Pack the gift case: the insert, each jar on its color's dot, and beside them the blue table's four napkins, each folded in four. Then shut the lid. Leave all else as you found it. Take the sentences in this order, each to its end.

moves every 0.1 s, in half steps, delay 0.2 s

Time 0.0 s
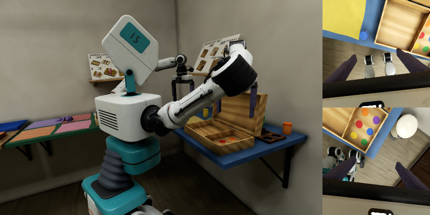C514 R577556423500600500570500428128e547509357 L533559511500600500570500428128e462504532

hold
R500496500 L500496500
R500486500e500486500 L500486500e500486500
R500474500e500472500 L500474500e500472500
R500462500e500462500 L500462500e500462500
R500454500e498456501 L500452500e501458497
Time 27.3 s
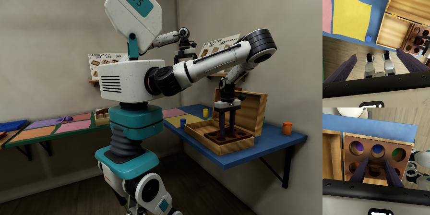C514 R582593456500600500406500466049e580491390 L539521517500600500570500428128e468467539

R500510500e501496506
R500510500e501500506
R500510500e502502503
R500510500e502502503
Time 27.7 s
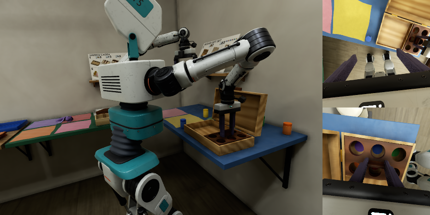C514 R582595456500600500406500466049e580489392 L539521517500600500570500428128e468467539

R501510502
R500510500
R500510500
R500510500
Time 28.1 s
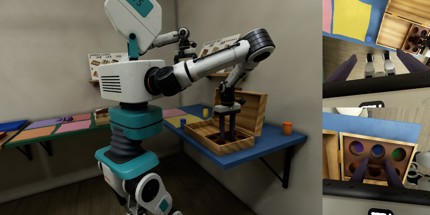C514 R582598457500600500406500466049e580490393 L539521517500600500570500428128e468467539

R500510500
R500510500e500494509
R500510500e500490512
R500510500e500492512
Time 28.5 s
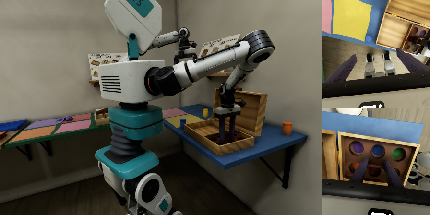C514 R582600457500600500406500466049e581491394 L539521517500600500570500428128e468467539

R500508500e500494512
R500506500
R500504500
hold
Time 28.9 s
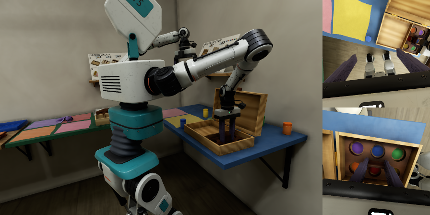C514 R582603456500600500406500466049e581489397 L539521517500600500570500428128e468467539

hold
R500500500500500500517
hold
hold
hold
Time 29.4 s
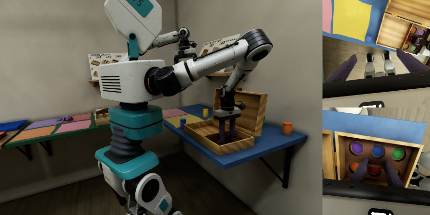C514 R582603456500600500406500466049e581489397 L539521517500600500570500428128e468467539

hold
hold
R500486500
R500468500
R500450500
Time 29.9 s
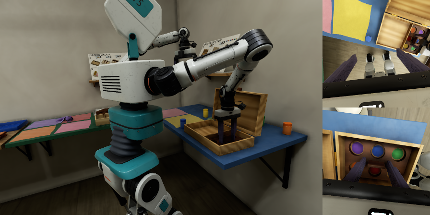C514 R583603457500600500406500466066e581489397 L539521517500600500570500428128e468467539

R497438499500500500503
R498432501
R500434500
R500448500
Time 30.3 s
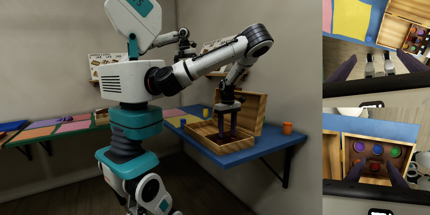C514 R582593456500600500406500466066e578485393 L539521517500600500570500428128e468467539

R500464500
R500482500
R500494500
hold
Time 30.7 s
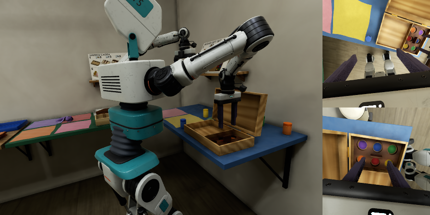C514 R582581457500600500406500466069e576482389 L539521517500600500570500428128e468467539

hold
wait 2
B501500503
B501500510
B500500521
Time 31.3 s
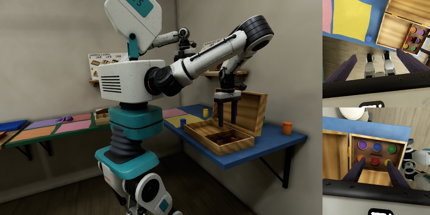C514 R582580457500600500406500466069e575481389 L539521517500600500570500428128e468467539

B500500532
L498500501 B500500543
R499500503 L499500503 B500500552
B500500560
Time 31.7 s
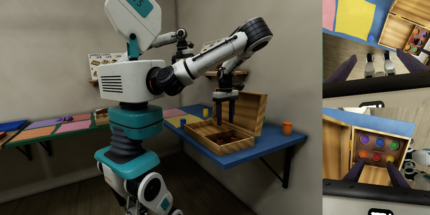C514 R582581464500600500408500460069e579481396 L535521522500600500574500433128e463467539

L498500501 B500500567
B500500572
B500500575
B500500577
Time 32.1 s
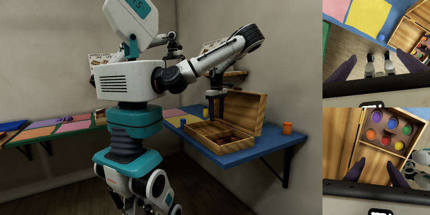C514 R576581486500600500417500444069e585481419 L520521535500600500585500447128e445467539

B500500578
R498500501 B500500576
B500500573
R500500500 B500500569
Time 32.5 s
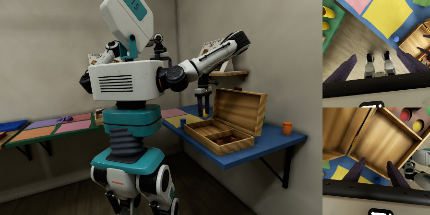C514 R563581513500600500432500427069e588481449 L497521547500600500595500468128e424467534

B500500563
B500500555
R502500499 B500500546
B500500536
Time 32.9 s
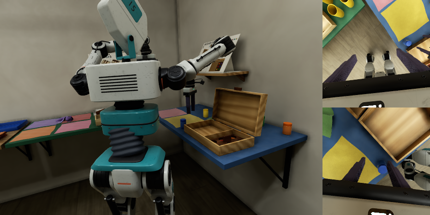C514 R546581534500600500449500414069e583481477 L474521553500600500599500489128e405467524

R502500499 B500500526
L502500499 B500500515
R502500499
hold
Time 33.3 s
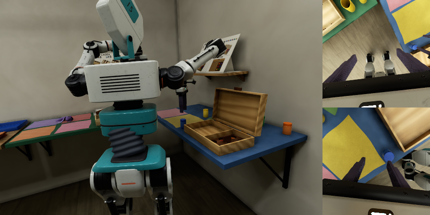C514 R535581543500600500459500409069e579481491 L461521554500600500600500501128e396467518

R502500499
hold
L500500500
hold
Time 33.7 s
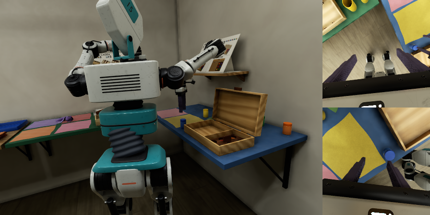C514 R534581544500600500460500408069e579481492 L460521554500600500600500501128e396467517

hold
R499504494
R498510485500498500500
R498516476500496500500
R497522470500494500496
R495528462500494500500
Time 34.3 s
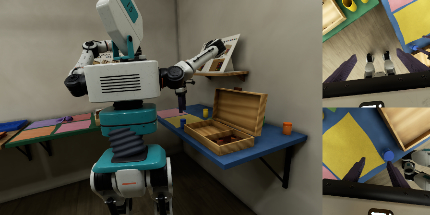C514 R534582542500600500461500408069e579482491 L460521554500600500600500501128e396467517

R494532457500494500494
R495538462500494500500
R498544471498496501500
R498544485
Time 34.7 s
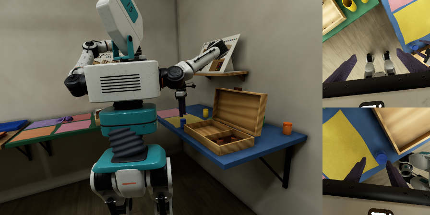C514 R533587534500600501465501406063e581484489 L460521554500600500600500501128e396467517

R499538494
R501530497
R500522500
hold
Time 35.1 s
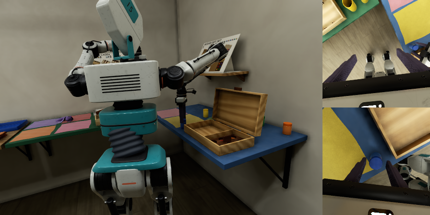C514 R533597530500600500467500406063e581486492 L460522554500600500600500501128e396467517

R500502500
hold
hold
R500500500500500500460
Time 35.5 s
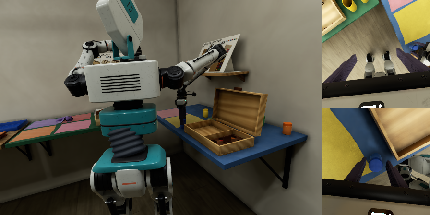C514 R533599530500600500467500406063e581487493 L460521554500600500600500501128e396467517

R500500500500500500460
R500500500500500500460
R500500500500500500460
R500500500500500500460
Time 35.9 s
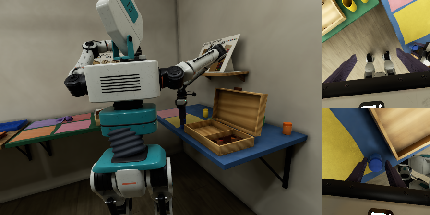C514 R533599530500600500467500406046e581487493 L460521554500600500600500501128e396467517

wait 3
R500486500
R500470500
R500454500
R500442500
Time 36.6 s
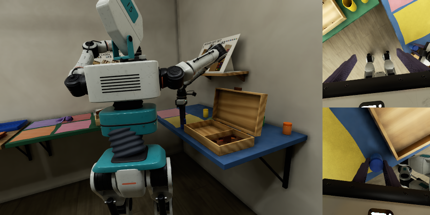C514 R533598530500600500467500406041e581487492 L460522554500600500600500501128e396467517

R500434500
R500436500e508492470
R500450500
R500466500
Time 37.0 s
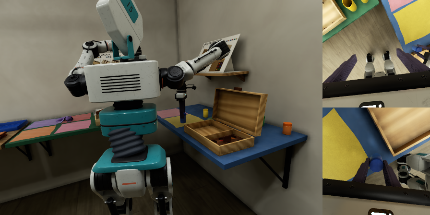C514 R533586530500600500467500406041e583484486 L460521554500600500600500501128e396467517

R500482500
R500494500
hold
hold
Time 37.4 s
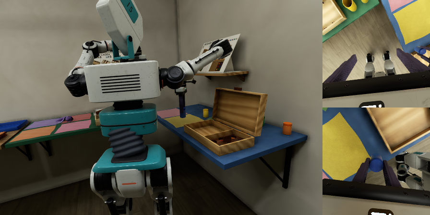C514 R533578530500600500467500406041e584483482 L460521554500600500600500501128e396467517

B500500497
B500500490
B500500479
B500500467
L502500499 B500500457
